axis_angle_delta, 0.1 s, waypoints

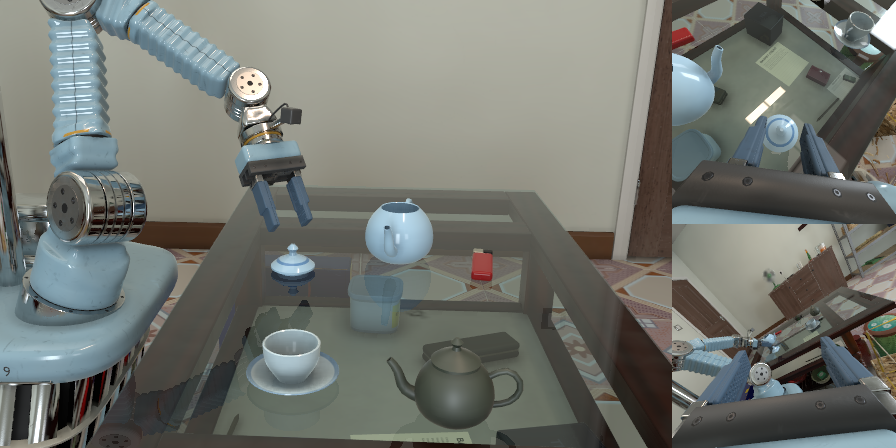R 395 -111 305, -10 99 -7, 91 7 -42, 94. L 62 501 81, 54 36 -76, 56 -83 0, 46. Camera 1102 623 419, -95 -5 -31, -5 100 1

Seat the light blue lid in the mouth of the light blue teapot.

right position: 0.0 0.0 0.0
left position: 0.4 0.3 -0.8; rotation: -0.47 0.88 0.08 0.1
